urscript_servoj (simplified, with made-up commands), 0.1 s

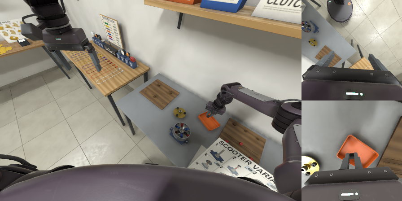R joints 74 46 -105 53 -62 6 -54, 541 -427 69, 0 0 -100, -43 -90 1, 14. L joints -17 146 35 100 -83 52 130, 449 279 530, 0 0 -100, 0 100 0, 110. Torso joints 903. Base. Camera 131 3 757, 61 3 -80, 6 -100 0
right: servoj([1.2892, 0.8001, -1.8382, 0.9215, -1.0760, 0.1111, -0.9446])
right: rq_move(222)
left: servoj([-0.3052, 2.5448, 0.6062, 1.7372, -1.4478, 0.9059, 2.2618])
left: rq_move(0)
set_torso([0.903])
set_base([0.000, 0.000, 0.0000])

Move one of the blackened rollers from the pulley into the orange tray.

right: servoj([1.2697, 0.7774, -1.8408, 0.8864, -1.0601, 0.1199, -0.9512])
right: rq_move(231)
left: servoj([-0.3068, 2.5461, 0.6057, 1.7354, -1.4474, 0.9062, 2.2610])
set_base([0.000, 0.000, 0.0001])
